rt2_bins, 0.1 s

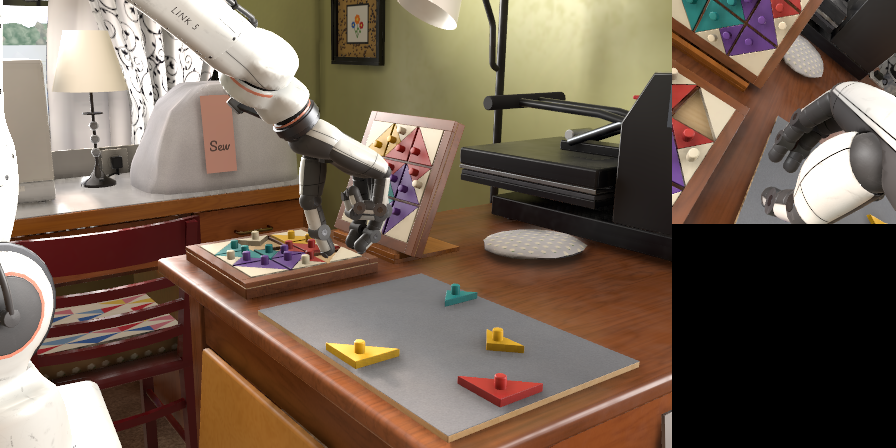R 552 238 89, 2 1 -100, 100 7 2, 29, tips 21 41 177, 34 92 177, 9 91 178, -14 58 93, -30 55 83. Camera 89 -664 371, 44 87 -24, 89 -45 0

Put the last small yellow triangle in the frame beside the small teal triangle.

0 134 107 128 127 128 131 200 128 128 128 128 128 128 128 128 128 128 128 128 128 128 128
